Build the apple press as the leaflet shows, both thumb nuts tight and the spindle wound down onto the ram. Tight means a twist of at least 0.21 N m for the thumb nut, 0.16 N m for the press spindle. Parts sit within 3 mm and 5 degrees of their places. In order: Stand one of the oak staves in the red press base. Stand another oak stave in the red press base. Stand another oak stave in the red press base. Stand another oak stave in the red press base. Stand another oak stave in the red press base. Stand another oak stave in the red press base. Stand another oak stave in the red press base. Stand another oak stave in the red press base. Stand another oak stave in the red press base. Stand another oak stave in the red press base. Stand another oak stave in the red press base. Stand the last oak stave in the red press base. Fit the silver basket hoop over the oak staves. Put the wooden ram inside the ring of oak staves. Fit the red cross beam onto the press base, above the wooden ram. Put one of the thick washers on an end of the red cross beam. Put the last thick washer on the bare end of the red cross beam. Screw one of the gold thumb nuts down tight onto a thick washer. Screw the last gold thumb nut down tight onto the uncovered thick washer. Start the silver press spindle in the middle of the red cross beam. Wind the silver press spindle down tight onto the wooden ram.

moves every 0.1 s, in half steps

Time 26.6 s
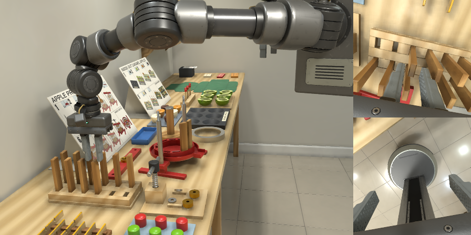C517 R580538554500600500552500585110e592449613 L438595468500600500402500521024e490502441

L500540500
L500526500
hold
hold
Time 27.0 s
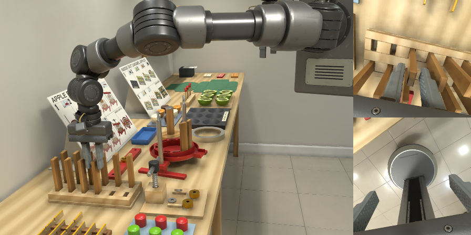C517 R579538554500600500552500585110e592449613 L438599468500600500402500521024e489505442

L502498501500502500476
hold
hold
hold
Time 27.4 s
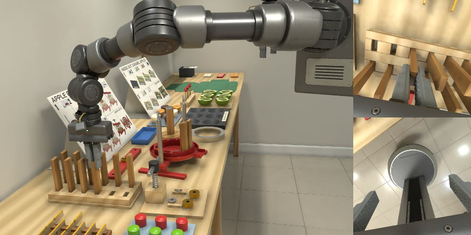C517 R579538554500600500552500585110e592449613 L438599468500600500403500522009e489505442

hold
hold
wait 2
L500470500
L500440500
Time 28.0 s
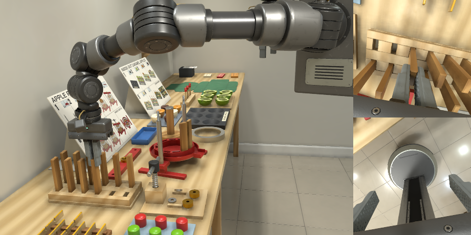C517 R579538554500600500552500585110e592449613 L438597468500600500403500522009e489504442

L502410501
L508398501500502500500
L521394507500508500500
L539404510498516499500
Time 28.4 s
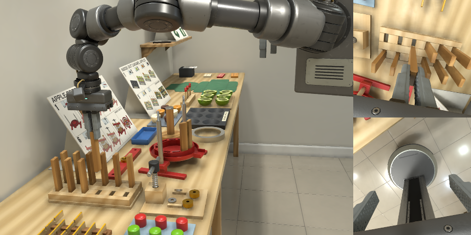C517 R579538554500600500552500585110e592449613 L441575469499600500403499526009e491493438

L563424516498528499500e524438465
L585446521499538497500e527446457
L599472527501544498500e523466456
L603488533501548498500
